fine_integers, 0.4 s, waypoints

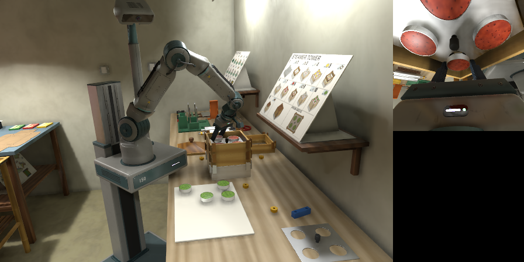R 259 351 175, -50 0 -87, 1 -100 0, 55. Base. Camera 1078 -683 615, -65 70 -29, 74 67 -6
25949,35139,17549,30338,123,-8099,5452,0,0,0

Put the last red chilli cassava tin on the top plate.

25951,35157,16536,30359,125,-8065,4486,1,11,1
